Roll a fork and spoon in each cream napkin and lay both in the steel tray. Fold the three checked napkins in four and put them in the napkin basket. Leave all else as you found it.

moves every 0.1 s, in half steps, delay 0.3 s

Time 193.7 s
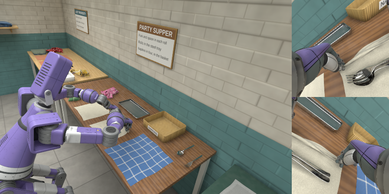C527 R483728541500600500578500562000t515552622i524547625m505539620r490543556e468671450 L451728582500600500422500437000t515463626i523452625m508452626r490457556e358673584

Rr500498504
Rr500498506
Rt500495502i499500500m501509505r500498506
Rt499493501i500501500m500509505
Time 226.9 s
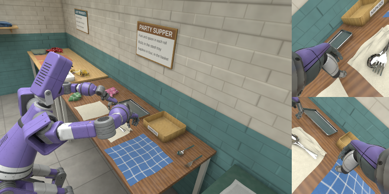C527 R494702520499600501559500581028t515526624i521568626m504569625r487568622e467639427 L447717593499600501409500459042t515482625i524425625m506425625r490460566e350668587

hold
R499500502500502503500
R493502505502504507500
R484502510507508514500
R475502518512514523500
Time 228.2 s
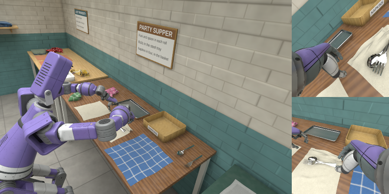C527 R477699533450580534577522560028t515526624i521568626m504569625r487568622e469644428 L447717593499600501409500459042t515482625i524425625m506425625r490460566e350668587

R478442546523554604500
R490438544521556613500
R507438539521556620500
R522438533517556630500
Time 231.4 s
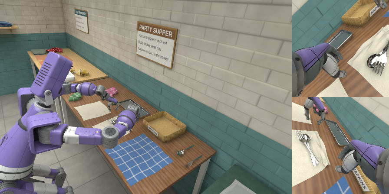C527 R496710539500600504515496599028t515526624i521568626m504569625r487568622e470666443 L447717593499600501409500459042t515482625i524425625m506425625r490460566e350668587

hold
hold
hold
Lt500501500i500498500m500499500
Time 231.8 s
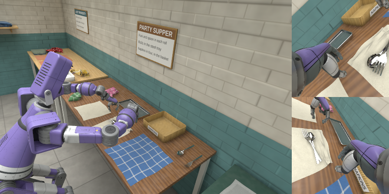C527 R495709538500600500511500599028t515526624i521568626m504569625r487568622e470665444 L447717593499600501409500459042t515482625i524425625m506425625r490460566e350668587

Lt500508501i499490502m500494501r500501506
Lt500519501i498480501m499484502r500500526
Lt500525499i497478499m499476501r498474550
Lt500521497i498482497m498477499r496437546
Li499490498m499485498r498436524
Li500495499r500467504
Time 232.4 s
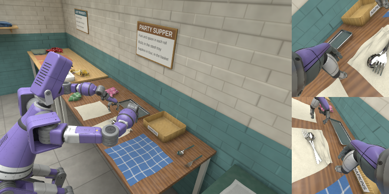C527 R495709538500600500512500599028t515526624i521568626m504569625r487569622e470665444 L447717593499600501409500459070t515496626i523409627m505413627r490462585e350668587

Lr501487498
hold
hold
hold
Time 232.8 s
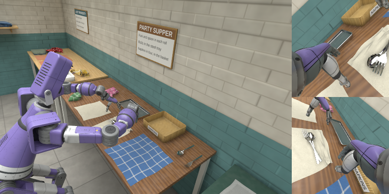C527 R495709538500600500512500599028t515526624i521568626m504569625r487569622e470665444 L447717593499600501409500459096t515512623i521394624m504394625r487399623e350668587

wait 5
Rt500501500i500499500r500499500 L500500500500502500500t500498501m500501500r500501500
R499500502498498499500m500499500 L501500498500506500500t500489501i500506501m500507500r500506500
R499500504498496499500 L504500498500510500500t500483501i500511501m500512500r500512500
R498502506500494497500 L507500498501514498500i500512500m500512500r500512500
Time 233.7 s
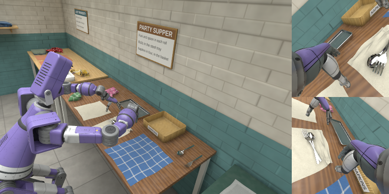C527 R495709538500600500512500599028t515526624i521568626m504569625r487568622e470665444 L447717593499600501409500459096t515512623i521394624m504394625r488394622e350668587

R498504506500492497500 L510502498503518500500t500489500i500512500m500512500r500512500
R498506506500492497500 L511502496503520500500t500488500i500512500m500512500r500512500
R496508507500490497500 L511502496503522500500t500487500i500513500m500512500r500512500
R496510507501490496500 L508502496503524500500t500488500i500512500m500512500r500512500
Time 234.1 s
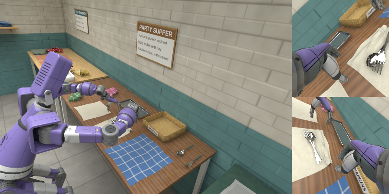C527 R494710539501600500508500600026t515526624i521567626m504568625r487568622e470665445 L448717593500600502406500467073t515495624i521407625m504407625r488407622e351668587

R496510507501490496500 L511504496503524500500t500490500i500512500m500512500r500512500
R496512507500490497500 L511506496503524500500t500492500i500511500m500512500r500512500
R495512509500490497500 L511506496503524500500t500499500i500502500m500501500r500505500
R495512509501492498500 L508506496503524500500t501491498i500505499m500502499r500504500
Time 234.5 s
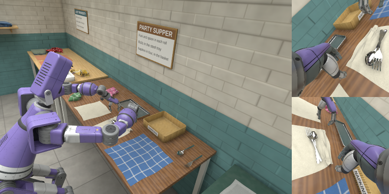C527 R494711540504600500501500600026t515526624i521567626m504568625r487568622e469666447 L451717592500600504401501483043t515481624i521423625m504422625r488422622e352669586

R497512510501492498500 L508506496503524500500t500498500i500502500m500503500
R497514510500490497500 L510506498503524500500t500496499i500504499m500503499
R497516510501490496500 L511506496503524500500t500502501i500500501m500500501
R496518507501490496500 L509508495504524501500t500499500i500501500m499500500
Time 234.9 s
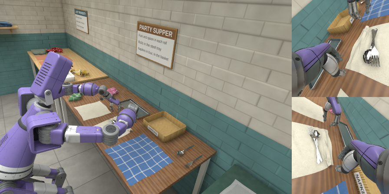C527 R493714542505600501495500600026t515526624i521567626m504568625r487568622e469668449 L453719591501600506400501501027t515473624i521432625m504429625r488431622e354670585

R496516507500490497500 L508508496504524501500t501492498i500504499m500502500
R497516510500490497500 L508508496502524501500t500499500i500501500m500501500e518500494
R497516510500492497500 L508510499502524501500t500504501i500498501m500501501
R497518510501490496500 L510508498503524500500
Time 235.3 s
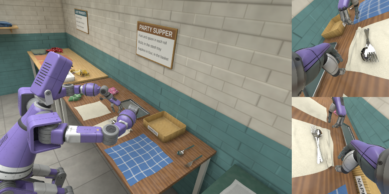C527 R492717544508600501487500599026t515526624i521567626m504568625r487568622e468670451 L455720591502600508402501518025t515472624i521433625m504431625r488432622e358672584

R497518510501488496500 L508510496504524498500i500499500m500501500
R496520512501486496500 L508514496504522498500
R496520512501486496500 L508520496504522498500
R497524510501486496500 L508522496504522498500
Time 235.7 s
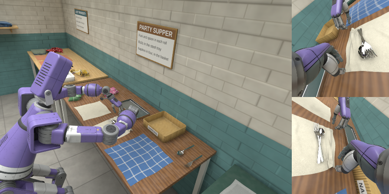C527 R492721546510599502480500598026t515526624i521567626m504568625r487568622e467672454 L457722590504600509407500535026t515473624i521433626m504432626r488432622e362673582

R498526506501488496500 L505524497504518498500
R497526503501492498500 L501524498503510500500
R499524502 L500522500
R500520500 L500516500
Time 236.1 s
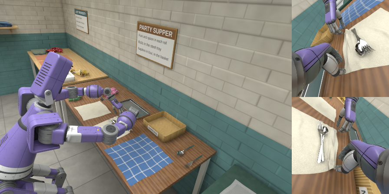C527 R491726548513599504470500595026t515526624i521567626m504568625r487568622e466675457 L459726589507599511413500550026t515474624i521433625m504433625r488432622e365676580

R501514498 L500512500
L500506500
R500502500
hold
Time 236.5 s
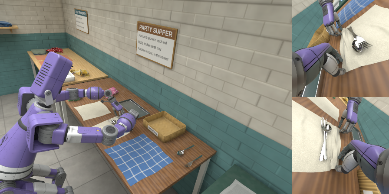C527 R491730549513599505468500595026t515526624i521567626m504568625r487568622e465677458 L459730589507599512415500553026t515474624i521433625m504433625r488432622e366677579

hold
R499500502502500501500 L500500500497500497500
R497500503503500503500 L499500502495500496500
R499500504505500504500 L499502502495500496500
R499500504503500505500 L500502500495500496500
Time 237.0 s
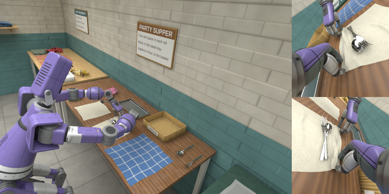C527 R491731549513599505468500595026t515526624i521567626m504568625r487568622e465677458 L459731589507599512415500552026t515474624i521433625m504433625r488432622e366678579

R499502502 L500502500
hold
hold
R500500500
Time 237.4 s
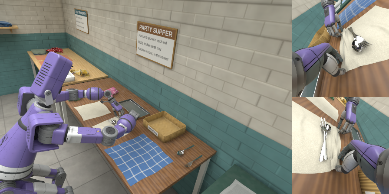C527 R491731550510599507468496595026t515526624i521567626m504568625r487568622e465678458 L459731589510599508415504552026t515474624i521433625m504433625r488432622e365679579

Lt499500500
R500502500 L500502500
R500504500 L500504500
R502506501
R502508501
L502504501
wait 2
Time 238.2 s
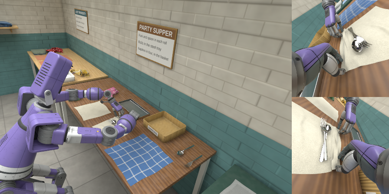C527 R491731550510599507468496595026t515526624i521567626m504568625r487568622e465678459 L459731589510599508415504552026t515474624i521433625m504433625r488432622e365679579

Rt500504500i500494500m500495500r500495500 L503504500t500495500i500505500m500505500r500505500
R499506504 L504504498
R498506506i500494500m500495500r500494500 L507506498t500495500i500505500m500505500r500505500
R496506507t500505500i500494500m500495500r500494500 L507504498t501495500i500505500m500505500r500505500
R498506509i500494500m500495500r500494500 L507506498t501494500i500505500m500505500r500505500
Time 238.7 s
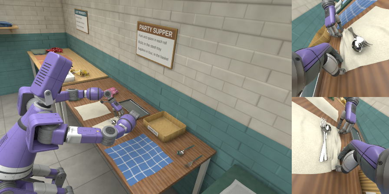C527 R491731550511599507468497595021t515528624i521563626m504564625r487564622e465678459 L459731589510599508415504552020t514472625i521437625m504437625r488436622e365679579

R498506509t501505500i500493500m500495500r500494500 L507506498t501494500i500505500m500506500r500505500
R498506506t501505500i500493500m500495500r500494500 L507506495t501493500i500505500m500506500r500505500
R498506506t501506500i500493499m500495500r500494500 L507506495t501493499i500505500m500506500r500505500
R498506506t500506500i500493498m500495500r500494500 L508506494t501492499i500506500m500506500r500505500
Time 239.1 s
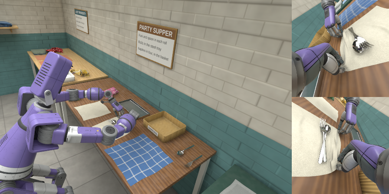C527 R490731551510599507468497595010t514532625i521555626m504558625r487557622e464678460 L460731589510599508415504552011t514468625i521442626m504443626r488442622e367679579

R498508506t500507500m500495500r500494500 L507504495t501492499i500506499m500506499r500506500
R498508506t501507499m500495500 L505504497i500506499m500505500r500506500
R499506504t501509499m500494499 Lt500493500m500503500
Rt501508499i500499500m500499499 L503506500t501492500
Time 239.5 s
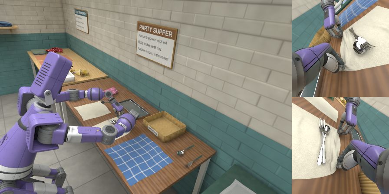C527 R490731552510599507468497595000t514535625i521549625m504552626r487549622e464678461 L461731588510599508415504552000t515462625i521449626m504451626r488449622e368679578

Rt502515495i499494498m500497498 Lt501491499
Rt503523491i499488495m500495497 Lt501488496i499508497m500503498
Rt504527489i498486494m501493497 Lt502479492i498513495m501505497
Rm501494497 Lt503472489i497517493m501507496
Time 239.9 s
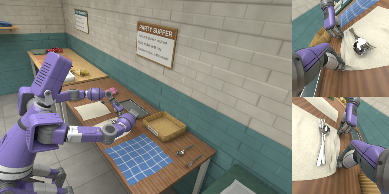C527 R490731553511599507468497595000t514538626i521550626m504550625r487547622e464678462 L461731588510599508415504552000t514461626i522448626m504452626r488453622e368679578

Ri499485494
R498500499 L500502500
R497496497 L498496499i495514494
R495488496 L497488497
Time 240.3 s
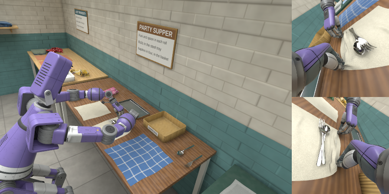C527 R489731553510599507468496595000t513540625i518551626m504549625r487547622e464678462 L461731588510599508415504552000t514458625i525451625m504453625r488453622e368679578

R495480496t504521492i498491496 L495482496t504476491
R494476495502502501500t503514495i498494498m500495498 L494476495499500502500t505482494i498511495m501505497
R492478494t503510496i498496498m500496498 L492476494t505486496i499509497m500505498
R492480494499502502500 L492476494499498502500
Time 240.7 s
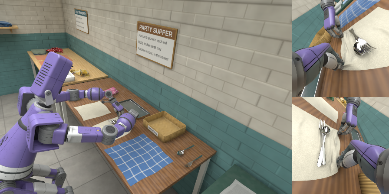C527 R489729552510599507468496595000t513543624i522546624m504550626r487547622e464677460 L461729587510599508415504552000t511458625i521450626m504452626r488453622e367678579

R494480495499504502500 L489478491497496503500
R494484495500504503500 L489482491496496502500
R494488495499502504500t503511497 L489484491
R495492496499502504500 L491488492497498500500
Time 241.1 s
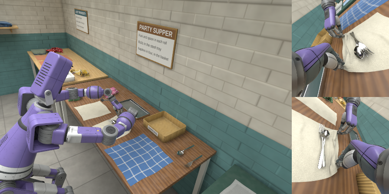C527 R487724551510599507470496595000t513542624i521548625m504549625r487547622e466676457 L459724586508599507414503551000t511458625i522450626m503452626r488453622e364676580

R498494499 L492492494
R498496499 L495496496499498502500
hold
hold
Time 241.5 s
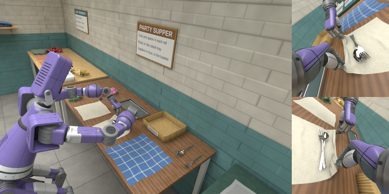C527 R486722550507600507472496596000t513543625i521549625m504550626r487547622e466675456 L457721584508600505413504550000t511458625i522450626m503452626r488453622e362675582

hold
R497498497 L497498497
R492494494499498502500 L494494495
R489492491 L488494493499498502500
R486490489497498503500 L483494489
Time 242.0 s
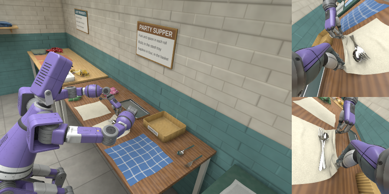C527 R486722550507600507472496596000t513543625i521549625m504550626r487547622e466675456 L456721583507600505413504549000t511458625i522450626m503452626r488453622e361675582

R483492486497496503500 L482494488496498502500
R483494483499496504500 L480496486
R483498483499496504500 L481498485496498502500
R481500485499496504500 L480500486496498502500e481494508
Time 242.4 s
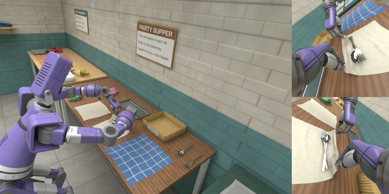C527 R483720548506600505470497595000t513543625i521549625m504550626r487547622e467674453 L453720581506600504412503548000t511458625i522450626m503452626r488453622e358675583

R481504485497496503500 L480504486496498502500
R481508485496496505500 L479506488496498502500
R481512485498496506500 L479508485495498503500
R484512485e503504484 L480508486495496503500
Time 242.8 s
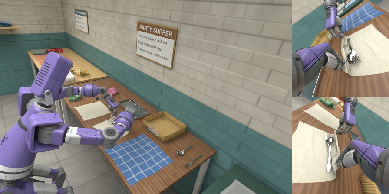C527 R479720544503600505467497594000t513543625i521549625m504550626r487547622e468675450 L449720578505600502412504547000t511458625i522450626m503452626r488453622e353674585

R486514486499498504500e503500484 L482510488
R485514487499496504500 L483512489499496502500
R486516489499496502500 L483512489
R487518487500496500500 L485512487500498500500
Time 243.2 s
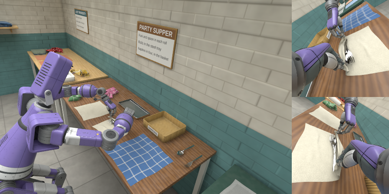C527 R475722541499600503465497594000t513543625i521549625m504550626r487547622e468676447 L445721575503600499411503545000t511458625i522450626m503452626r488453622e349675586

R489518488 L488512490500498500500
R491518492500498500500 L491512492498496499500
R494514495500498500500 L492508494
R495510496 L494506498
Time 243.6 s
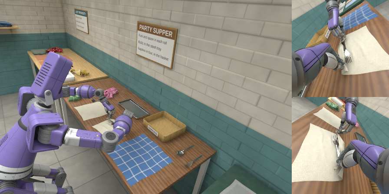C527 R472726538499600503463496593000t513543625i521549625m504550626r487547622e468677444 L442724573503600499410503543000t511458625i522450626m503452626r488453622e346676586

hold
hold
hold
R501500498 L497500500
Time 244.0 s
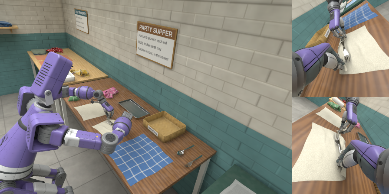C527 R471728538499600503462496592000t513543625i521549625m504550626r487547622e468679443 L441725572504600498409504542000t511458625i522450626m503452626r488453622e344677586

R501498496 L493498502
R501496493 L487498503502498501500
R502496491500498500500 L486498501
R502496491 L487498500
R498498493 L488500498499500502500
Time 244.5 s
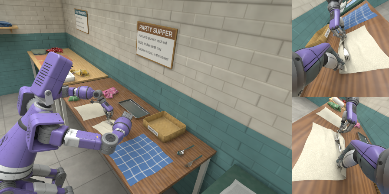C527 R471728537499600503462497592000t513543625i521549625m504550626r487547622e468678442 L439725573503600499409504541000t511458625i522450626m503452626r488453622e343677587

R495500493 L487502494
R495504493 L485502493
R497504495 L487504494
R497504497 L489504494
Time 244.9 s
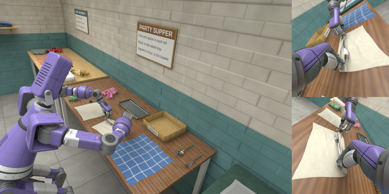C527 R471727535499600503461496592000t513543625i521549625m504550626r487547622e468678441 L437725572503600499409503541000t511458625i522450626m503452626r488453622e341676587

R497504497 L492504494
L495502496
hold
hold
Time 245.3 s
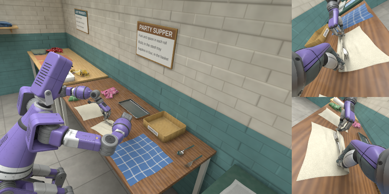C527 R470728534499600503461496592000t513543625i521549625m504550626r487547622e468679440 L434726571503600499409503541000t511458625i522450626m503452626r488453622e338677587

hold
R500500497t503508497i500495499m501497499r500502500 L499500502t504488496i498507497m501502498r500498500
R501500496t502498499i500505501m500506500r500510501 L496500502t504499499i499495501m501494499r499492500
R502500494t502487500i501514501m500511499r500514500 L495502503t504511500i499487501m500488500r499483500
Rt502484500i500517501m500515499r500514500 Lt504515500i499487500m499484500r500486500
R503500497i500514500m500512500r501508499 L497500503t502514499i500486499m501488500r501492499
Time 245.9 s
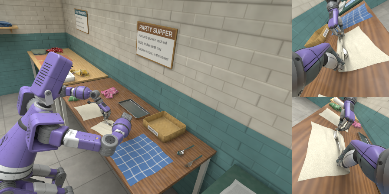C527 R470728534499600503461497592000t513543624i521549625m504550626r487548622e468679439 L434726571503600499409503541000t511458625i522450625m503451626r488452622e338677587

R503500497i500508499r500508499 L495500503i500492499m501492500r501494500
R502500494500502500500i500503499 L495500503
R501500496 Lt500501500
R503500497 L499500502
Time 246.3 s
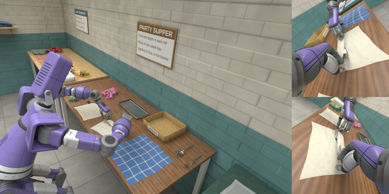C527 R471728533499600503461496592024t515527624i521566626m504566625r488563622e468679439 L433726572503600499409503541022t515472625i521435626m504435626r488436621e337677587

hold
hold
hold
R498486499500498500500 L497488500501502498500
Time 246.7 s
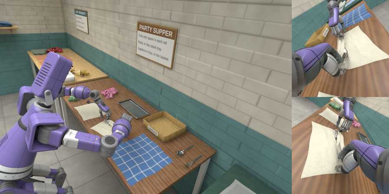C527 R471728532499600503462496592026t515526624i521567625m504567625r487568621e468679438 L432726572503600499409503541027t515474624i521433625m504432626r488433622e336677587

R500472497500496500500 L494476501
R498462493500494500500 L491466498500504497500e492480504
R496462489500492500500 L489466494498504499500
R493468484500488500500 L483474486500506500500
R489478476500482500500 L476482478500508500500
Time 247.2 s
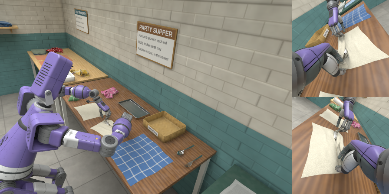C527 R471725532499600503460496592026t515526624i521567625m504567625r487568621e468677437 L432723572503600499409503542027t515474624i521433625m504432626r488433622e335675588

R484484469500478500500 L468488466500510500500
R479488462500480500500 L463492460500508500500
R475490461500482500500 L463496454499508502500
R476494460499484502500 L463498454499508502500
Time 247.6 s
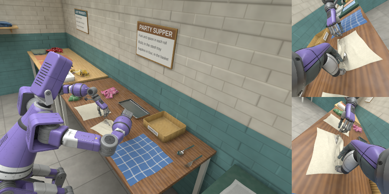C527 R469719528499600503451496587026t515526624i521567625m504567625r487568621e469675434 L428718569504600499412504547027t515474624i521433625m504432626r488433622e331672588

R480498468499486502500e501494477 L469498462
R485500477500490500500 L479500472500504500500
R492500488 L489500486
L497500495
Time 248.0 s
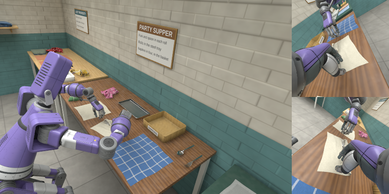C527 R464717520498600503440496580026t515526624i521567625m504567625r487568621e469674429 L420717559504600499414504551027t515474624i521433625m504432626r488433622e326672588

hold
hold
R497502497500498500500 L498502493
R494504495500496500500 L497504485500498500500
R491508492500492500500 L496510476500496500500e500496500
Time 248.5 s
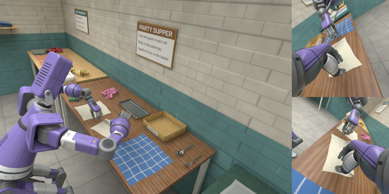C527 R463717518498600503438496578026t515526624i521567625m504567625r487568621e469674427 L418717556504600499415504553027t515474624i521433625m504432626r488433622e325672588

R489512491500490500500 L497514472500494500500
R486518491500490500500 L496516471500494500500
R486520491500488500500 L495520468500496500500
R489522491500488500500 L496522471500496500500
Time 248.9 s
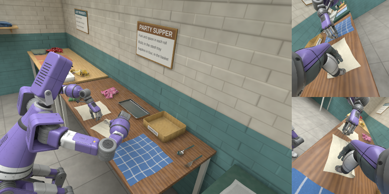C527 R462718516498600503435496576026t515526624i521567625m504567625r487568621e468675427 L417718553504600499414504551027t515474624i521433625m504432626r488433622e325672588

R491524492500488500500 L497524475500494500500
R492528494501490498500 L498528477
R491528495501494498500 L498528480501498498500
R494530495500496500500 L499528486
